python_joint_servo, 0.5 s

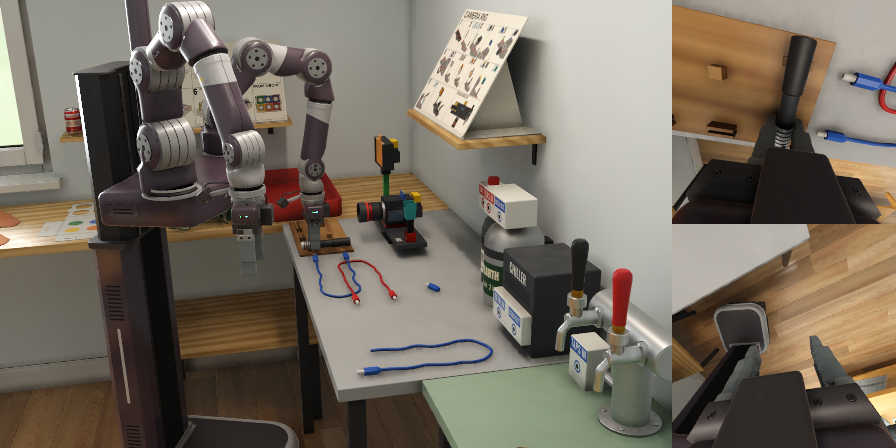R joints 38 -2 46 106 0 30 -45, 292 -367 228, 0 1 -100, 12 -99 -1, 71. L joints 30 33 57 101 2 -10 -10, 256 301 25, -1 0 -100, 35 -94 0, 24. Torso joints 740. Base. Camera 747 -1725 766, -20 93 -31, 98 19 -4
right.servo_j([0.660, -0.030, 0.805, 1.856, 0.006, 0.517, -0.787])
right.gripper.move(0.071)
left.servo_j([0.515, 0.574, 1.002, 1.758, 0.029, -0.181, -0.183])
left.gripper.move(0.024)
torso.move(0.740)
base.move(0.000, 0.000, 0.000)

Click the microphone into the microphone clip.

right.servo_j([0.659, -0.033, 0.825, 1.843, 0.006, 0.514, -0.786])
left.servo_j([0.462, 0.443, 0.887, 1.876, 0.096, -0.056, -0.211])
left.gripper.move(0.000)
torso.move(0.743)
